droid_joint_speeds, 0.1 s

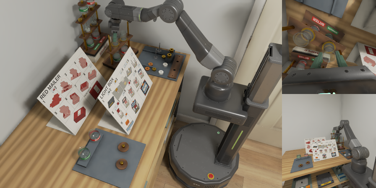R joints 6 57 40 4 76 -29, 764 -121 215, 13 6 -99, -38 93 0, 42. Torso joints 534. Base. Camera 162 1042 1165, 22 -61 -76, -94 -34 0

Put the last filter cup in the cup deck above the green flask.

[-0.04, -0.01, 0.11, -0.08, -0.13, 0.04, 0.71, 0.000, 0.000, 0.000, 0.00]
